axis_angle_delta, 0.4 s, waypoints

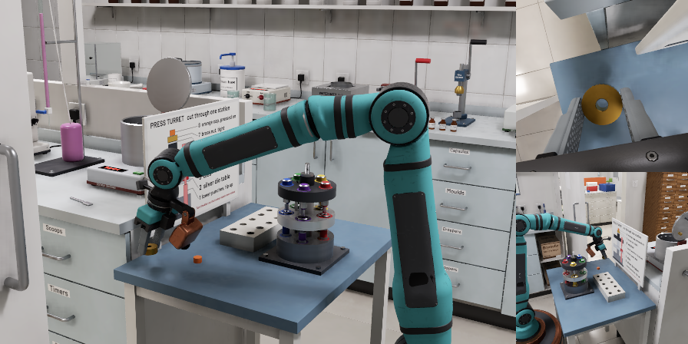R 672 310 854, 32 6 -95, 20 -98 0, 41. Camera -548 1196 1442, 67 -70 -26, -72 -69 1

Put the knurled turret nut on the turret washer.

position: -0.8 -0.2 2.3; rotation: 0.41 0.59 -0.70 0.7; gripper: 3.1
